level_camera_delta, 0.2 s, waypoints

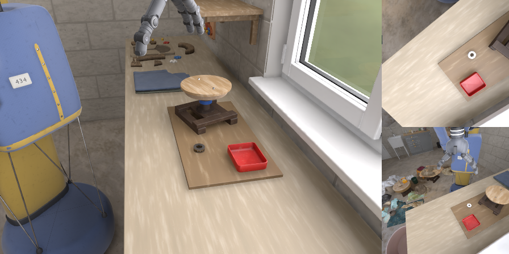R -47 185 714, 0 100 0, 50 0 87, 152, tips 0 -119 156, 15 118 160, -15 118 160. Base. Camera 1362, 0 51 86, 100 1 0

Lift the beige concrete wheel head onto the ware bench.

R500500500500500500500t500500501i500500500m500500500 B483555484
